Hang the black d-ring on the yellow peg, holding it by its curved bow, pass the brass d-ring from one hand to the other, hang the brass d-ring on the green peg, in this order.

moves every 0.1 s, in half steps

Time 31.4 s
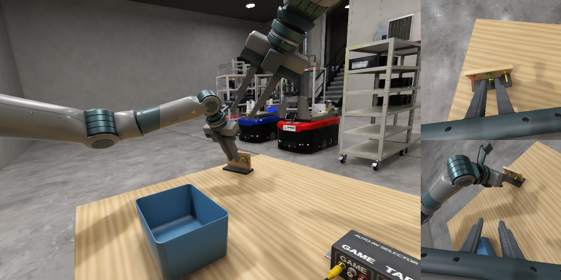C512 R518514382460579547585551486036e536466265 L520565447533587538575501434019e415518402

L507504510
L503506503
L500504500
L499502499
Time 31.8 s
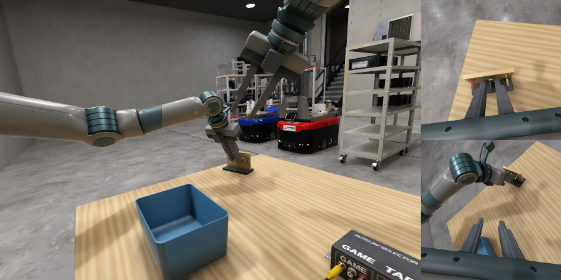C512 R518514382460579547585551486036e536466265 L521566449533586538575501434019e417518401

hold
R499498499
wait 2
L499502499499500499508
hold
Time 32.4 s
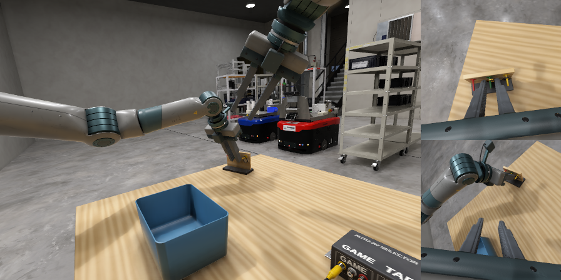C512 R518514382460579547585551486036e536466265 L521566449533586538575500434027e417518401

hold
hold
L496494496
L492494491
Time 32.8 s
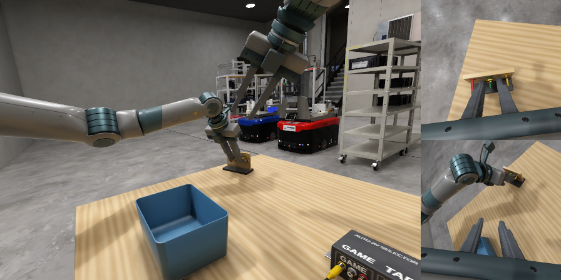C512 R518514382460579547585551486036e536466265 L521566449533586538575500434027e416518401

L485492484
L478488477
L471476470
L469456466
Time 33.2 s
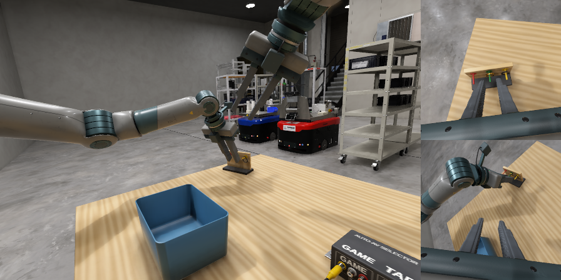C512 R518514382460579547585551486036e536466265 L518564445534586538575500434027e412520403

L469432466
L472412466
L475414471e498472513
L480430477
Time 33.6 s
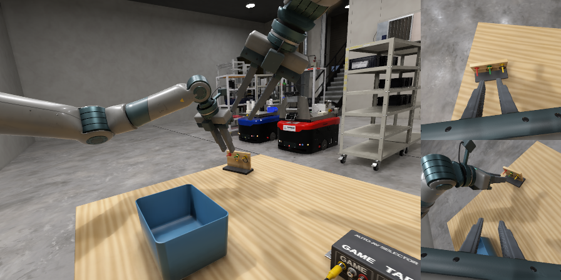C512 R518514382460579547585551486036e536466265 L513551440534586538575500434027e408516407

L487456487
hold
L497492497
hold
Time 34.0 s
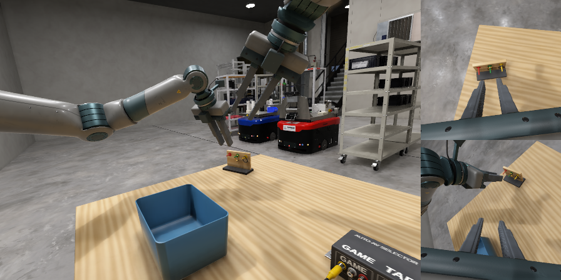C512 R518514382460579547585551486036e536466265 L512546438533586538575500434027e408514408

hold
hold
hold
hold
